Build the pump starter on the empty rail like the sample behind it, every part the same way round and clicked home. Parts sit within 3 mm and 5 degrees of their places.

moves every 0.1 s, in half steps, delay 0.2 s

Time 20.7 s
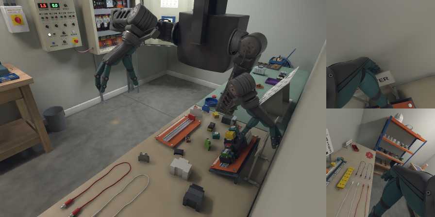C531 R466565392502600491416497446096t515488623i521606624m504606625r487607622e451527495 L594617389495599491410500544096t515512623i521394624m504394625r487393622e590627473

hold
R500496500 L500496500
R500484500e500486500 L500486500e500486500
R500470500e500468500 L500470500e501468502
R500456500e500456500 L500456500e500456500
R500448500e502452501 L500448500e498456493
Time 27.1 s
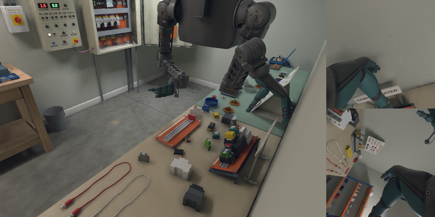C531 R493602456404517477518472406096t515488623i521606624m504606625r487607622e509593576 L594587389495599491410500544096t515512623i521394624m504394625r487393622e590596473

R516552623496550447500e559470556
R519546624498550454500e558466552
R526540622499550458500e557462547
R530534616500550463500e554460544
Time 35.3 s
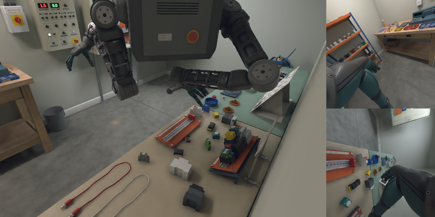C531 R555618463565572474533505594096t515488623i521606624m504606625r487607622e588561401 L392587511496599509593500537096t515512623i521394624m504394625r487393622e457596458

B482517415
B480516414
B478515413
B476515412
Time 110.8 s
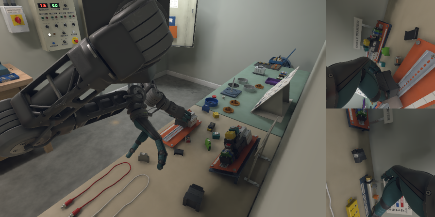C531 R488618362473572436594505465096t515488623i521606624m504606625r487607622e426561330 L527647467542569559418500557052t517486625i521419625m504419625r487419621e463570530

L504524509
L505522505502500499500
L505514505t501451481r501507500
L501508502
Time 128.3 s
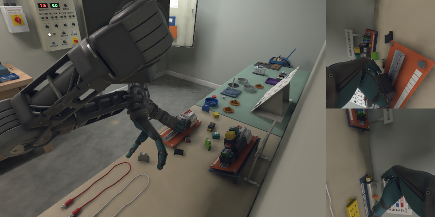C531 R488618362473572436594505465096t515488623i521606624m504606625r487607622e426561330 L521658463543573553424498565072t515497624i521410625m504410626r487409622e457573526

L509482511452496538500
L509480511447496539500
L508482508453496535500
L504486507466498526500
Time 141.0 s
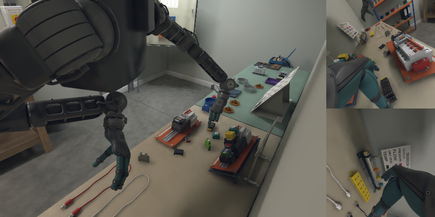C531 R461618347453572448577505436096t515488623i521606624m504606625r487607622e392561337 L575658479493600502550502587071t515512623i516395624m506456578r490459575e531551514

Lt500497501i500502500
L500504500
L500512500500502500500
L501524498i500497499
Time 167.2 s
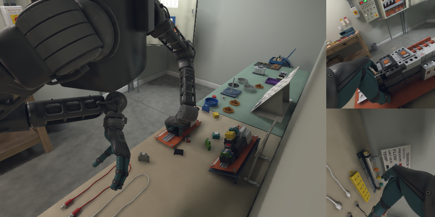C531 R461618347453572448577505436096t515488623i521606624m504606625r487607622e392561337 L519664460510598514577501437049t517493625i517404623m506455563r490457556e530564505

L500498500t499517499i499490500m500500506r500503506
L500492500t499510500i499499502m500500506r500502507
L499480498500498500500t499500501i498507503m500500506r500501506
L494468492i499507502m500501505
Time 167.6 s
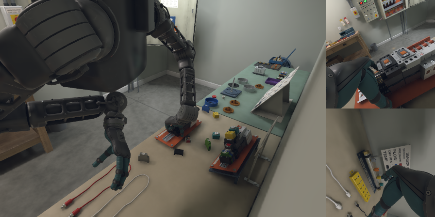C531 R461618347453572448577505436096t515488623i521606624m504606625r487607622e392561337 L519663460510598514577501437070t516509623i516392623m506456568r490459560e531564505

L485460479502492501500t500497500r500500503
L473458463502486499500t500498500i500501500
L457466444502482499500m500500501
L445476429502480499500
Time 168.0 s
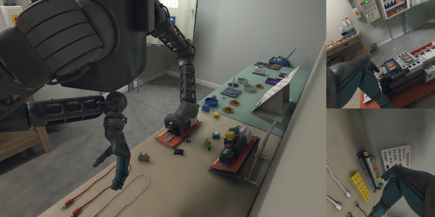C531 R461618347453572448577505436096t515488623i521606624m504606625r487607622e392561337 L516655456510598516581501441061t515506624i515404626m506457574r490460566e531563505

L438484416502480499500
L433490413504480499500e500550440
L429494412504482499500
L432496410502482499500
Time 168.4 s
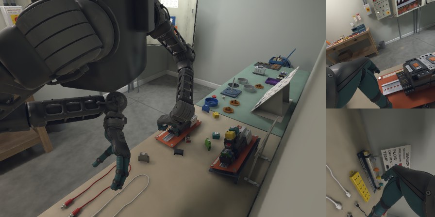C531 R461618347453572448577505436096t515488623i521606624m504606625r487607622e392561337 L505651442509598519588501452061t515506624i515404627m506457574r490460566e530571496

L432496410502482499500
L435498413502480499500
L441502421502480499500
L450504434502480499500
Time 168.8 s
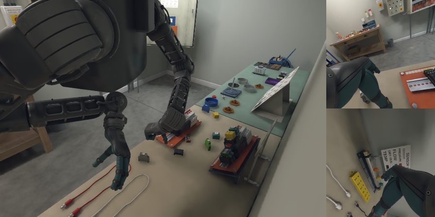C531 R461618347453572448577505436096t515488623i521606624m504606625r487607622e392561337 L490650423507597523593502464061t515506624i515404627m506457574r490460566e527582481

L465504453502482499500
L479504471502488501500
L491502487500494500500
hold
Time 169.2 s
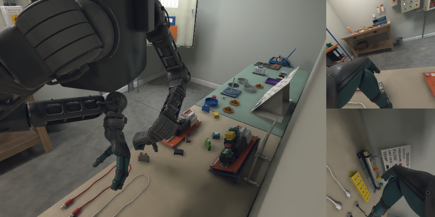C531 R461618347453572448577505436096t515488623i521606624m504606625r487607622e392561337 L481651411505596526597501477061t515506624i515404627m506457574r490460566e523587473

hold
L499500502500500500500
hold
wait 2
L502510501t500494500i500505499
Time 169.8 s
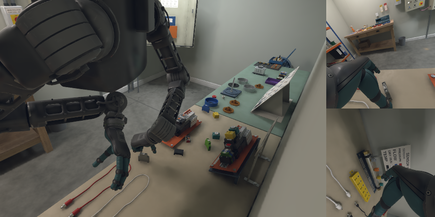C531 R461618347453572448577505436096t515488623i521606624m504606625r487607622e392561337 L480651410505596526598501478061t515506624i515404627m506457574r490460566e522588473

L501520502i500506499
L499532502t500495500
L499540502t500495500i500500499
L499542502498500499500t500493500i500503500
L499534502t501481500i501515500m500500497r500500497
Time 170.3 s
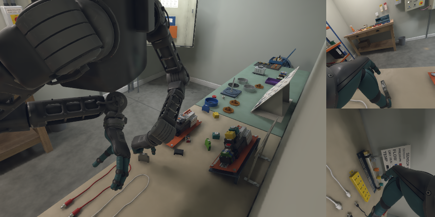C531 R461618347453572448577505436096t515488623i521606624m504606625r487607622e392561337 L480656410505596526598501478051t515500624i515410626m506457574r490460566e521588472

L499522502t500499500i500499500m500499500r500501500
L500512500t500505500m500500501r500500501
hold
hold
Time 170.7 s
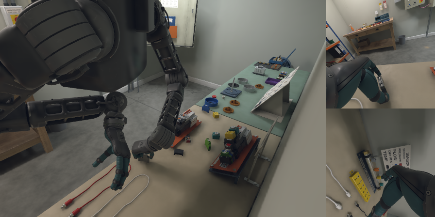C531 R461618347453572448577505436096t515488623i521606624m504606625r487607622e392561337 L480662411505597525598501478039t515490625i516415626m506456573r490460565e520589471

L502500501t500501500
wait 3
Lt500496500i500504500
hold
Lt500496500i500504500
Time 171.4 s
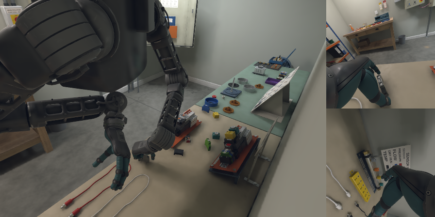C531 R461618347453572448577505436096t515488623i521606624m504606625r487607622e392561337 L480662411505597525598501478048t515496625i515410626m506457575r490460567e520589471

Lt500496500i500504500
Li500504500
Lt500497500i500504500
Lt500497500i500504500
Lt500497500i500505500
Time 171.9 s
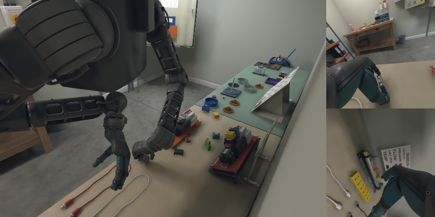C531 R461618347453572448577505436096t515488623i521606624m504606625r487607622e392561337 L480662411505597525598501478038t515491625i515417626m506457575r490460567e520589471

Lt500497500i500505500
Lt500497500i500505500
Lt500496500i500505500
Lt500499500i500502500
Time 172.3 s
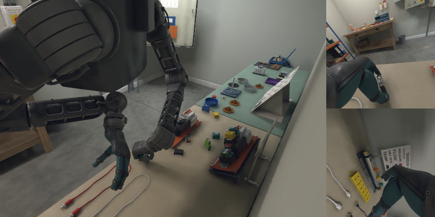C531 R461618347453572448577505436096t515488623i521606624m504606625r487607622e392561337 L480662411505597525598501478033t515488625i515422626m506457575r490460567e520589471

Lt501490499i501510498m500500498r500500498
Lt501480497i502520496m500500497r500500497
Lt502473495i503525494m500500497r500500497
Lm500500497r500500497
L500498500t502472494i503526493m500500497r500500497
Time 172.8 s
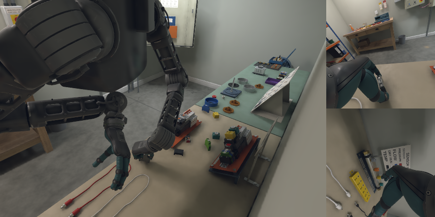C531 R461618347453572448577505436096t515488623i521606624m504606625r487607622e392561337 L480662411505597525598501478030t515486624i516425625m506457572r490460564e520589471

L500494500m500500497r500500497
L502486499m500500497r500500497
L507476498500502500500
L517470499502506501500t502473494m500500497r500499497
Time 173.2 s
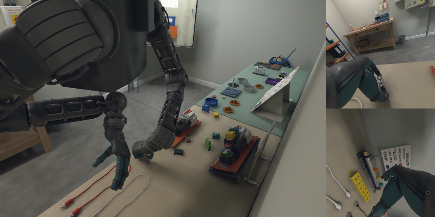C531 R461618347453572448577505436096t515488623i521606624m504606625r487607622e392561337 L480661411505597525598501478030t515485624i516425625m506457568r490459560e521589472

L533468501502510501500
L551472510502514501500m500500497r500499498
L566476525500518500500
L571480543500520500500m500499498r500499499
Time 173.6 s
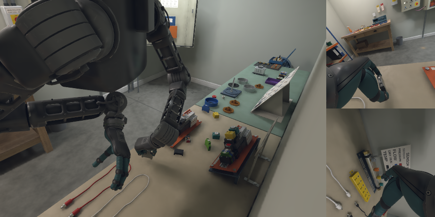C531 R461618347453572448577505436096t515488623i521606624m504606625r487607622e392561337 L489654412507597525595501470030t515485624i516425625m506456565r490458557e525586472

L571482559500520500500
L567482571502520501500
L561484577502518501500
L554486582500518500500
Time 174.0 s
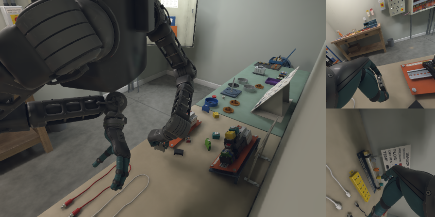C531 R461618347453572448577505436096t515488623i521606624m504606625r487607622e392561337 L502651422510597524591501458030t515485624i516425625m506456563r490457556e532579480

L547488586500518500500
L534490586500520500500
L518496584500520500500
L506504574501518498500
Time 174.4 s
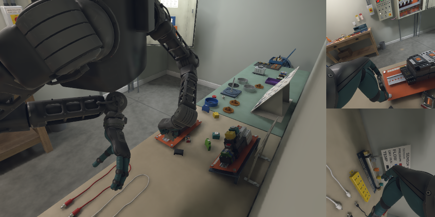C531 R461618347453572449577505436096t515488623i521606624m504606625r487607622e392561337 L512649440513597522584501446030t515485624i516425625m506456563r490457556e535570494

L500514558502514499500
L498520537502510501500
L500524521
L501522511500502500500
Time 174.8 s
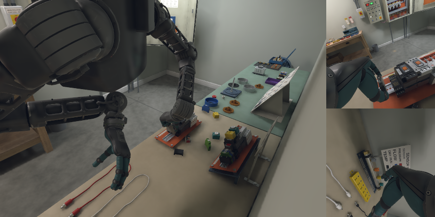C531 R461618347453572448577505436096t515488623i521606624m504606625r487607622e392561337 L513651453515597521578501438030t515485624i516425625m506456563r490457556e533565502

L503516505
L501508502
hold
L500500500
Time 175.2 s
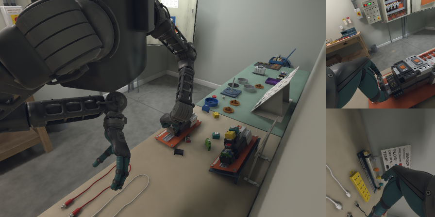C531 R461618347453572448577505436096t515488623i521606624m504606625r487607622e392561337 L513654454515597521578501437030t515485624i516425625m506456563r490457556e532565502

hold
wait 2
L498506508493500494500
L498510514487498488500
L497510518487498488500
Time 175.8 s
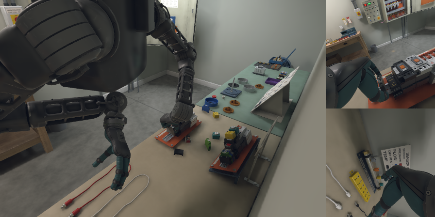C531 R461618347453572448577505436096t515488623i521606624m504606625r487607622e392561337 L513655454517597519578499437030t515485624i516425625m506456563r490457556e532565502

L501510513491500489500
L501510504
L499510502
L502506501
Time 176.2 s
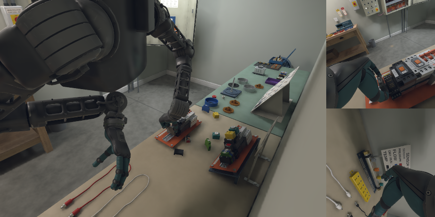C531 R461618347453572448577505436096t515488623i521606624m504606625r487607622e392561337 L513657457524596513577489438030t515485624i516425625m506456563r490457556e530562507

L504502499t503473494r500499499
L508500500
L508502500501500502500
L507502498505500505500
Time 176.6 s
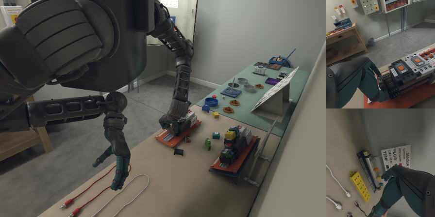C531 R461618347453572448577505436096t515488623i521606624m504606625r487607622e392561337 L514658457524596513577489438030t516485624i516425625m506456563r490457556e530563506

L507502496507500510500
L507506496509500511500
L505508497509500511500
hold
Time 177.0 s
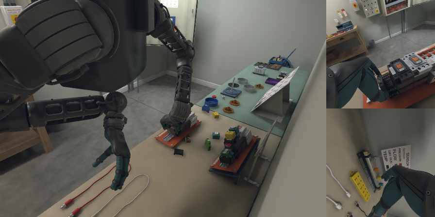C531 R461618347453572448577505436096t515488623i521606624m504606625r487607622e392561337 L515659456517597517578497437030t516485624i516424625m506456563r490456555e531564503

hold
hold
L501512502500498500500t503461488i504538486r500500501
L499518502500496500500t504454483i506545481
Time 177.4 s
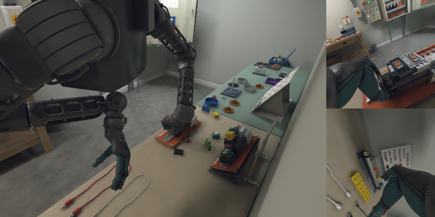C531 R461618347453572448577505436096t515488623i521606624m504606625r487607622e392561337 L515659456515597520578501437030t516485624i516424625m506456563r490456555e532565502

L499524504t504452482i505546479
L500528506t503453482
hold
L496528507
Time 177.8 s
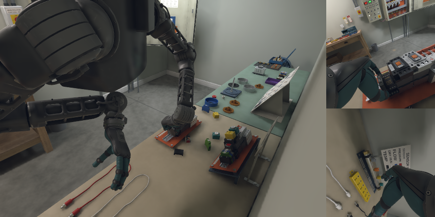C531 R461618347453572448577505436096t515488623i521606624m504606625r487607622e392561337 L515660456515597520579501439028t516483624i516423625m506456563r490456556e532566501

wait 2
L494518507
L494510507
L495500505
L495494503
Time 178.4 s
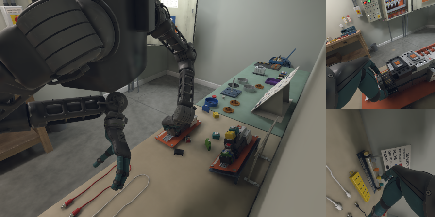C531 R461618347453572448577505436096t515488623i521606624m504606625r487607622e392561337 L515660456515597520579500438028t516481624i516422624m506456563r490456556e532566502

L495494503
hold
hold
hold
